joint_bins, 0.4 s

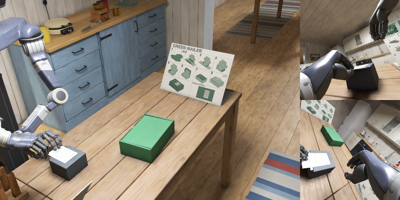R joints 89 66 -82 102 93 -50 -31, 495 -318 184, 29 18 -94, 80 50 34, 21, tips 15 29 124, 21 64 126, 4 65 125, -13 65 121, -28 67 109. L joints -33 33 -77 59 -65 -99 126, 426 -172 80, 90 -19 -40, -44 -26 -86, 0, tips 15 -40 124, 21 -51 124, 4 -58 126, -12 -61 122, -28 -52 109. Torso joints 536. Base. Camera 1289 -1018 959, -35 79 -50, 93 38 -6

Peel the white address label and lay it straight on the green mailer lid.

128 128 128 128 128 128 128 56 128 128 128 128 128 128 128 128 128 128 128 128 128 128 128 130 129 128 133 127 128 124 0 128 128 128 128 127 129 128 128 128 128 128 128 128 128 128 128 128 128 128
